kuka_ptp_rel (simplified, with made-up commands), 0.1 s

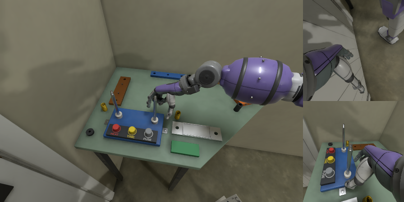R joints 82 62 -75 109 90 -40 10, 457 -128 878, -24 36 -90, 82 57 1, 49, tips 15 3 124, 15 90 125, 6 43 74, -10 40 66. L joints 2 14 -7 38 -1 -15 10, -34 331 403, -62 17 -76, -78 -7 62, 96, tips 15 12 123, 21 -106 124, 4 -106 125, -13 -107 122. Torso joints 429. Base. Head -16 50. Camera 161 -21 1307, 62 -17 -77, -27 -96 0

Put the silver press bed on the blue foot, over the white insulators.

R: PTP_REL {A1 0.95, A2 0.81, A3 1.46, A4 -1.41, A5 3.16, A6 -2.24, A7 -2.59}
R: GRIP(49.1)
